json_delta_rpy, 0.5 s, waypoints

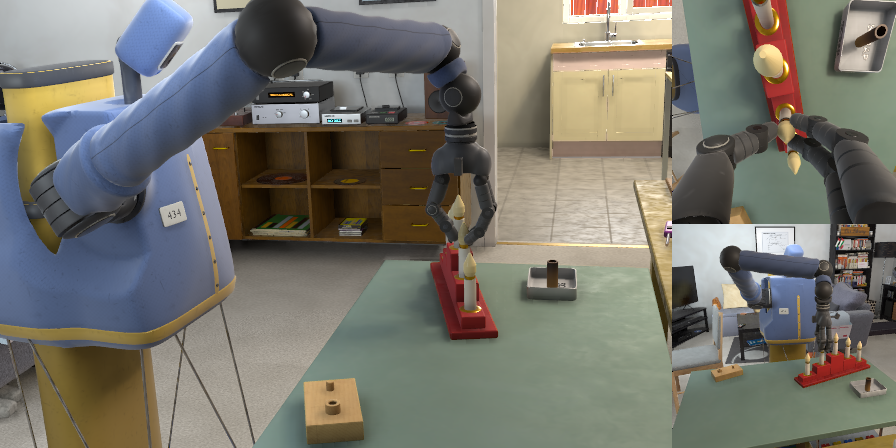R 723 76 168, 0 1 -100, 99 12 0, 12, tips 0 -18 176, 15 17 178, -15 15 178. Camera 1118 -1446 615, -38 89 -26, 92 38 -6

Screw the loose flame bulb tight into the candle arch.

{"arm": {"position": {"x": 0.6, "y": 0.4, "z": 0.8}, "rotation": {"roll": -0.3, "pitch": 0.2, "yaw": 8.2}, "grip": 0.14, "thumb": {"thumb_x": 0.0, "thumb_y": -5.9, "thumb_z": 0.4}, "index": {"index_x": 0.0, "index_y": 6.0, "index_z": 0.2}, "middle": {"middle_x": 0.0, "middle_y": 7.1, "middle_z": 0.2}}}
